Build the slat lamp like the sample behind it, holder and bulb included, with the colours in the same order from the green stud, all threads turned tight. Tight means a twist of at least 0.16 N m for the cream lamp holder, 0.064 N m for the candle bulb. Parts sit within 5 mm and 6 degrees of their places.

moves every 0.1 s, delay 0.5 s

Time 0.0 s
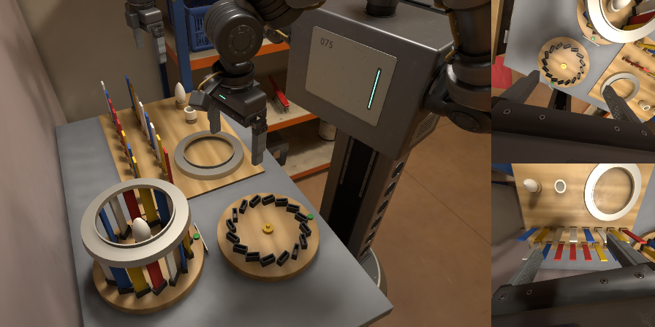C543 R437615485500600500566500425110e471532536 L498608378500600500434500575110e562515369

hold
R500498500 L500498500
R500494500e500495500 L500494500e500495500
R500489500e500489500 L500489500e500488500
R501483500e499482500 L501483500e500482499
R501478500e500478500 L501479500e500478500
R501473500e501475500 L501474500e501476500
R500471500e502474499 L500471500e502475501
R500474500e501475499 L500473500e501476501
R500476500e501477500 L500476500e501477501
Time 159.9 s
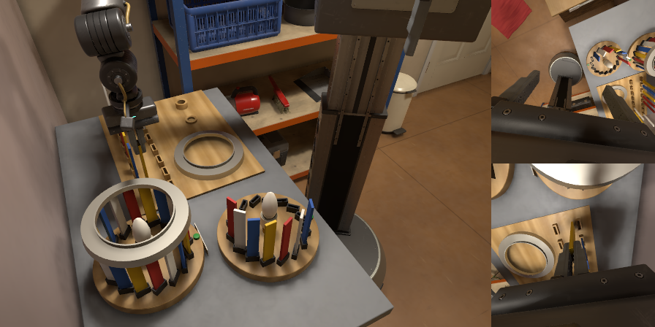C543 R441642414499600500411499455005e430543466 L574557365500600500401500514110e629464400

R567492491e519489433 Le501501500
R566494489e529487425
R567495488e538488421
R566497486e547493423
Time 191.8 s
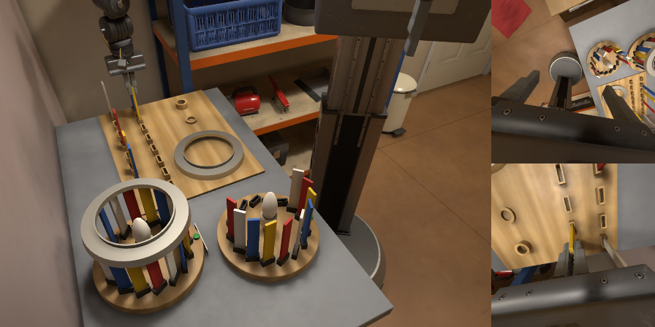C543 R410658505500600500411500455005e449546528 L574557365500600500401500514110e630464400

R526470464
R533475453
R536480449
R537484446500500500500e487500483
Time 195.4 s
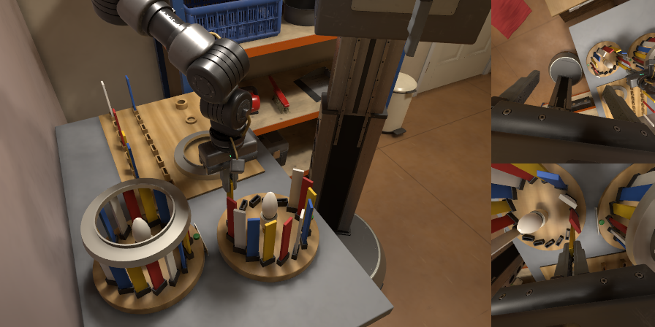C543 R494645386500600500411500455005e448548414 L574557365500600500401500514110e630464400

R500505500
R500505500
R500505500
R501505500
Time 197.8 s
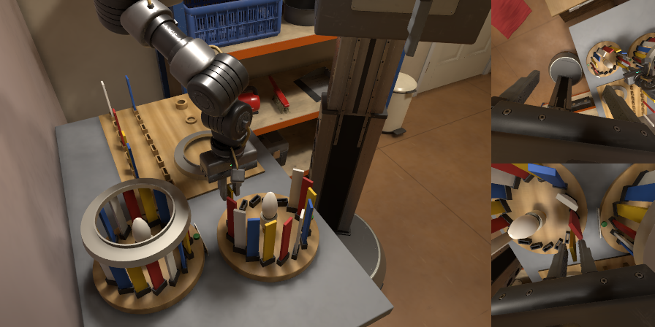C543 R494651386500600500411500455020e449552413 L574557365500600500401500514110e630464400

R498468504500501500500
R494466509500504500500
R486468521500511500500
R478473534500519500500e476482537
R469480546500526500500
R464487553500530500500
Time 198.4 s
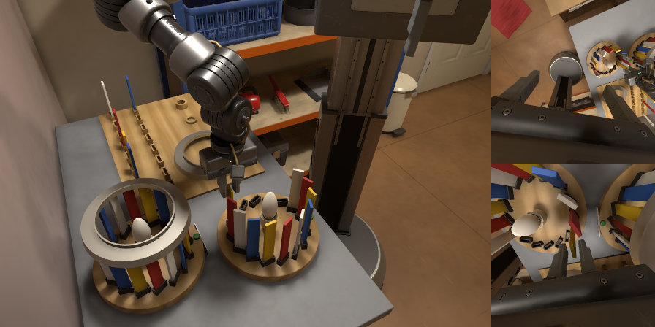C543 R494647386500600500411500455020e448550414 L574557365500600500401500514110e630464400

R462495557500534500500
R462501557501537500500
R462504558501540500500
R462504557501542500500
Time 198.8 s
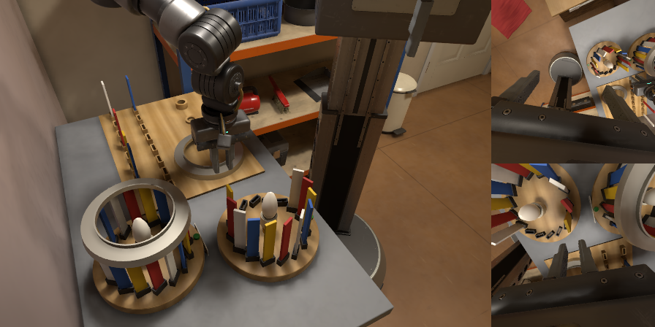C543 R489635394500600500405500468020e442542423 L575557365500600500401500514110e630464400

R462502557500543500500
R462501557500544500500
R463500557500544500500e516492582
R463499557501545501500e521480571 Le501498499
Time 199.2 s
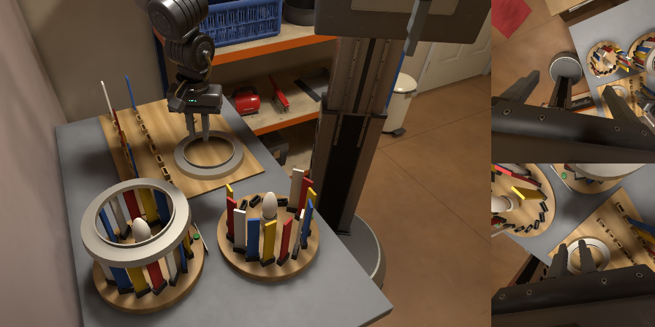C543 R474631416500600500401500514020e431542452 L574557365500600500401500515110e630464400

R461498557501546501500e525476564
R460497556500546501500e529483559
R461496555500545500500e531489556
R462496556500543500500e530492546
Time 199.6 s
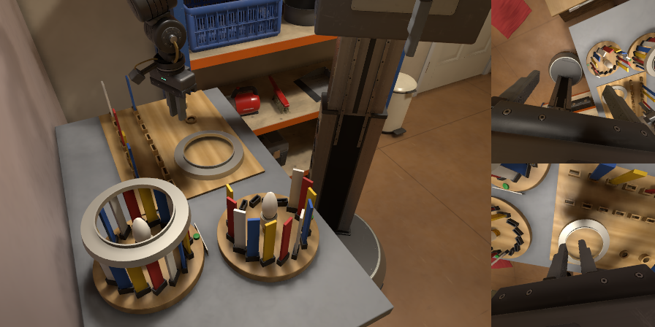C543 R458633439501600500427501568020e431544489 L574557365500600500401500514110e630464400

R461496556500542500500e528496538
R461496556500541501500e525498530
R461500556500540500500e520500523
R461504555501537500500e513503515
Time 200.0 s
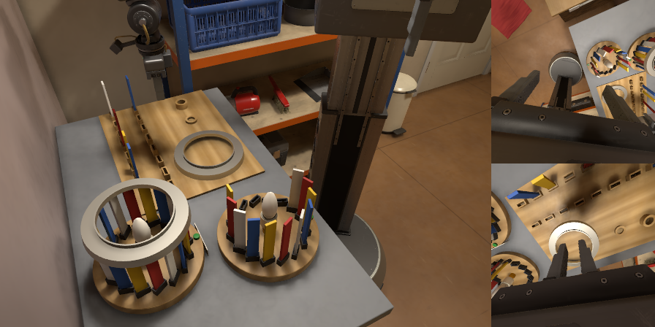C543 R443632462500600500482500598020e441536516 L574557365500600500401500514110e630464400

R461511553501534500500
R462518552501531501500
R467526545500525501500
R473530536500519501500
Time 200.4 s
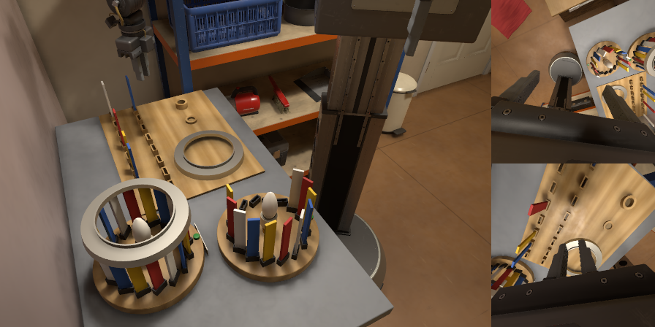C543 R427630485500600500541500591020e453534533 L574557365500600500401500514110e630464400

R483530523501511500500
R491524510
R497515502
hold
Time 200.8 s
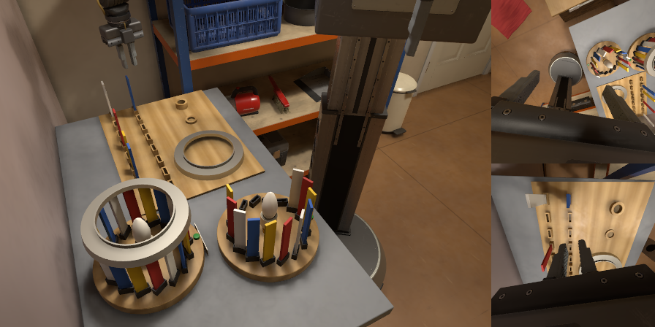C543 R411634507500600500580500560020e456537536 L575557365500600500401500514110e630464400

hold
hold
hold
hold
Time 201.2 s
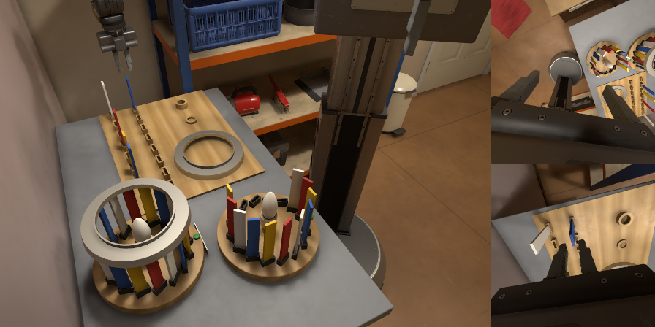C543 R404646518501600500590499544020e454544533 L574556365500600500401500514110e630464400

R501509499
R501517499
R500521499
R500520500
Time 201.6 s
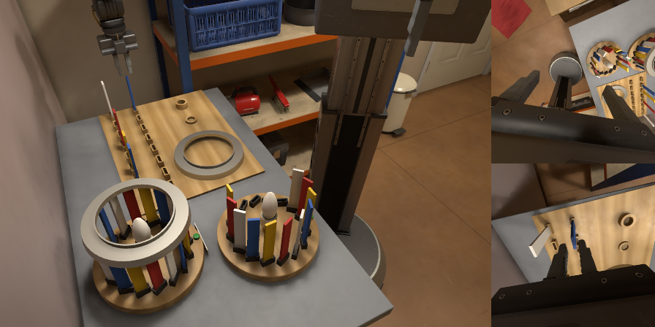C543 R403647518500600500589500545020e453545533 L575557365500600500401500514110e630464400

R500516500
R500509499500499501480
R500504500
R501502500500500500500
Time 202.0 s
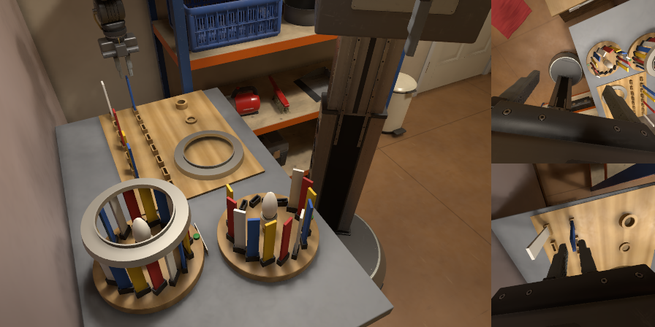C543 R404650518500600500589500545020e453547532 L574557365500600500401500514110e630464400

hold
hold
hold
hold
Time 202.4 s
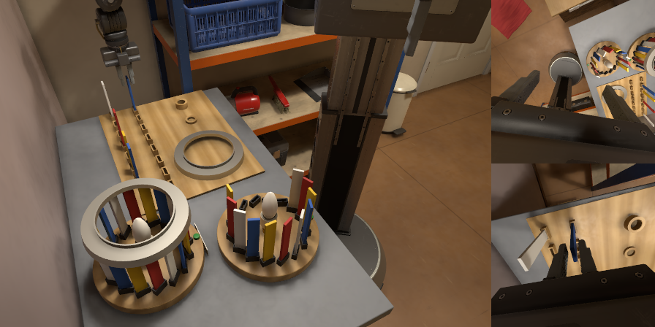C543 R403657518500600500589500545020e452551530 L574557365500600500401500514110e630464400

hold
R500490500
R501479500e506490508
R504470496e506483510
R509467490500498500500e509480511
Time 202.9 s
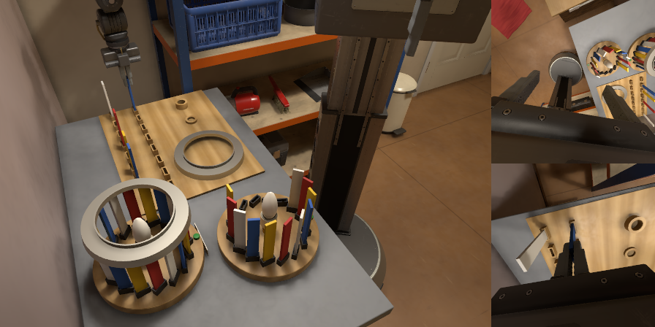C543 R404657518500600500589500545005e452552530 L574557365500600500401500514110e630464400

R519468478500495500500e508478511
R527471467500493500500e509482511 Le500500499
R535477457500491500500
R539482452499489499500
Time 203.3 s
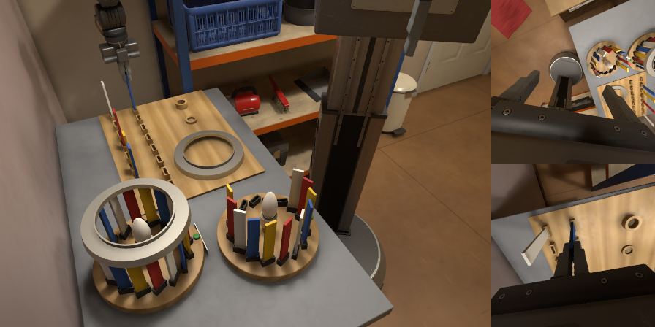C543 R404652518500600500589500545005e453549532 L574557365500600500401500514110e630464400

R541487449499488499500
R542490448500487499500
R543494448500486499500
R543497447500486499500e477495472
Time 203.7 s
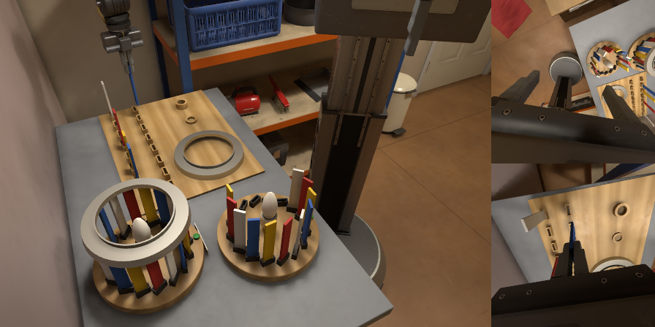C543 R412640508499600501586500552005e456541536 L575557365500600500401500514110e630464400

R543500447500486499500e473497466
R543502447500485500500
R542502448499484500500
R543502447499484499500
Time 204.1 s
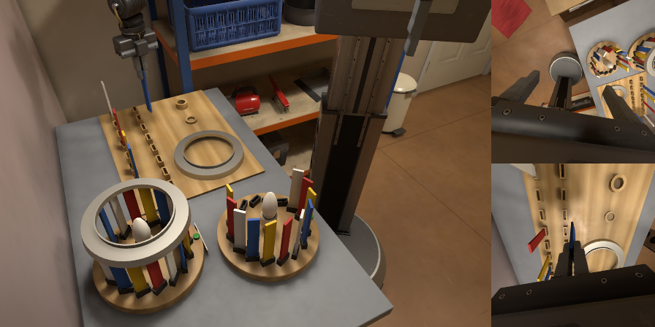C543 R428634487499600501575500566005e455538535 L574557365500600500401500514110e630464399

R543502448500484499500
R543503449500484500500
R544503449500484500500
R545502449500485499500
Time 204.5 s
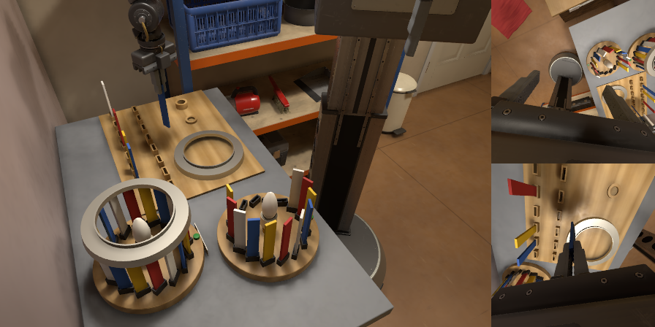C543 R445635466499600501560500580005e445537522 L574557365500600500401500514110e630464400

R546501450500485500500e497511403
R547500453500485500500e507505402
R550499454500485500500e518499399
R553499458500486500500e531495400
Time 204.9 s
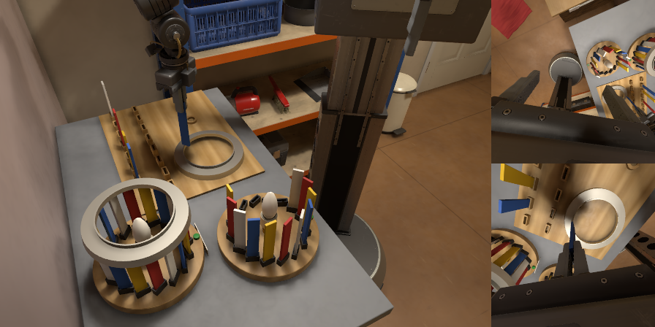C543 R463636445499600500541500591005e433541495 L574557365500600500401500514110e630464400

R557498464500487500500e540492404
R561499470500487500500e552491408
R563501477500488499500e560496418
R563504481500490499500e564502429 Le499500502
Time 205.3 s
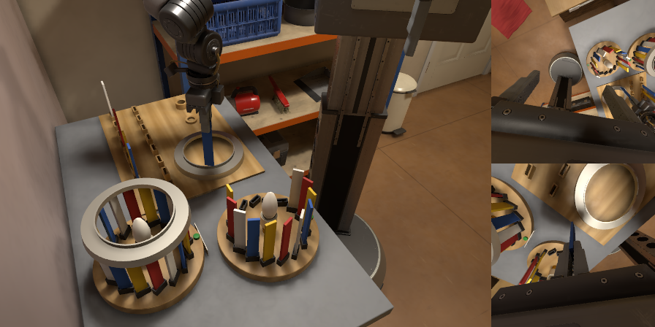C543 R481636425500600500521500598005e431545456 L574557365500600500401500514110e630464400

R555510488500492500500
R545515491500494500500
R527521496
R513519497
